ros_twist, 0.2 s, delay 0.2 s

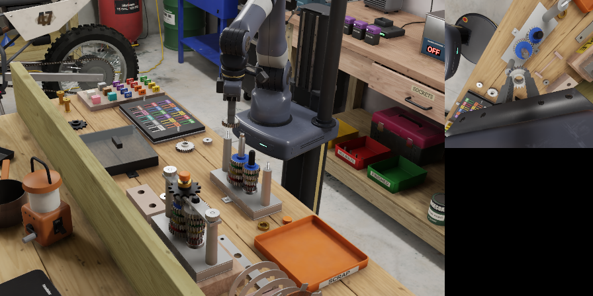R 443 205 234, 0 0 -100, 71 71 0, 26. Base. Camera 1458 1287 959, -59 -65 -49, -75 66 3

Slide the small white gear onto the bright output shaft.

twist: {linear: {x: -0.005, y: 0.039, z: -0.022}, angular: {x: 0.01, y: 0.02, z: 0.03}}
gripper: {position: 0.000}
cmd_vel: {linear: {x: 0.000, y: 0.000}, angular: {z: 0.00}}
